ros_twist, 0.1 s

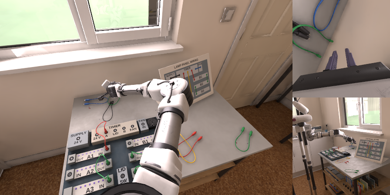R 983 24 110, 85 16 -50, 30 64 71, 26. Base. Camera 249 -23 669, 70 -20 -69, -28 -96 0

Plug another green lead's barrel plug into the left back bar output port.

twist: {linear: {x: 0.025, y: -0.089, z: -0.081}, angular: {x: -1.17, y: 0.30, z: -0.32}}
gripper: {position: 0.026}
cmd_vel: {linear: {x: 0.000, y: 0.000}, angular: {z: 0.00}}
